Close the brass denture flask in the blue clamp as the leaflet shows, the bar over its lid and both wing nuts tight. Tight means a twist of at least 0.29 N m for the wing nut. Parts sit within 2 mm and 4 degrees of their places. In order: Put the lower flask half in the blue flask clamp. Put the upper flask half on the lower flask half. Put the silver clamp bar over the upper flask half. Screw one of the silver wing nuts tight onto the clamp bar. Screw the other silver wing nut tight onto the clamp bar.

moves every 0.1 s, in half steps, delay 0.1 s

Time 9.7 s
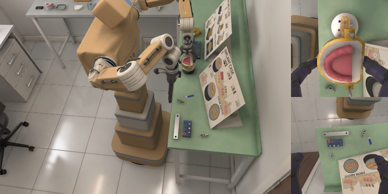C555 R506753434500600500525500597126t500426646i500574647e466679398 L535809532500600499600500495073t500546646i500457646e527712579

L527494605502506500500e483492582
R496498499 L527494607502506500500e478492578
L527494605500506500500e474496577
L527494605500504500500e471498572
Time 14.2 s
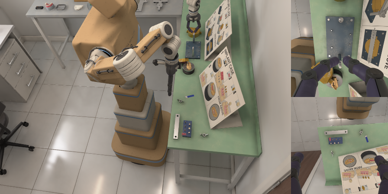C555 R506739434500600500525500597126t500426646i500574647e466664398 L549799585507600502600493498041t500532653i500474653e508713620

L467530471491444467500t500531493
L469530473487444468500t500514495
L471528472481444471500t500504498i500496498
L472526474477444471500i500499499
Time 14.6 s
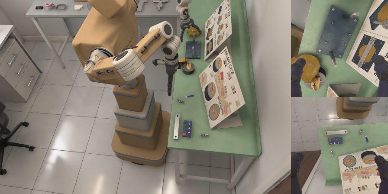C555 R506738434500600500525500597126t500426646i500574647e466665399 L544806580529596503589472537126t500574646i500426647e505718623

L472524474474444474500
L472524476470446476500
L474520476468446479500
L474518478467446481500
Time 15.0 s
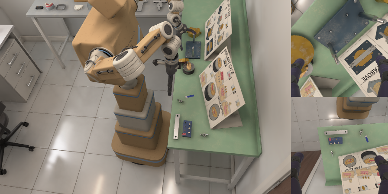C555 R506739434500600500525500597126t500426646i500574647e466665399 L539812575545589500560469573126t500575646i500426647e501724625

L474518476467448483500
L474516476465450485500
L478512477468452487500
L481508483472458488500
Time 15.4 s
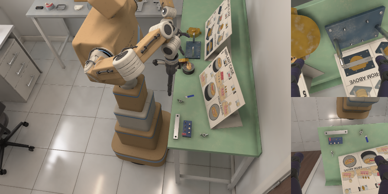C555 R506738434500600500525500597126t500426646i500574647e466665399 L534816570555583499524485596126t500575646i500426647e497731626

L485506482474464490500
L485506484474464490500
L488506486476466492500
L490504489480468491500e532552436
